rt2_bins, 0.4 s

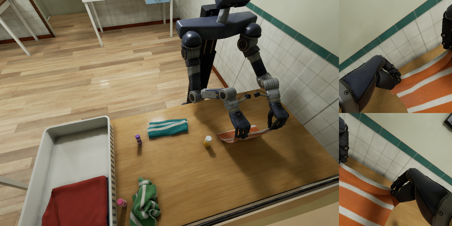R 654 -96 1001, 38 12 -92, 92 0 38, 1, tips 16 39 124, 21 55 127, 4 55 125, -12 47 121, -28 49 109. L 654 86 1001, 38 -12 -92, -92 0 -38, 0, tips 17 -36 124, 23 -51 126, 5 -51 125, -12 -47 122, -28 -49 110. Base. Camera 931 -574 1733, -58 15 -80, 26 97 -1

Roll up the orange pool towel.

0 147 128 109 128 125 128 255 128 128 128 128 128 128 128 128 128 128 128 128 128 128 128 146 128 109 129 124 129 255 128 128 128 128 128 128 128 128 128 128 128 128 128 128 128 128 128 128
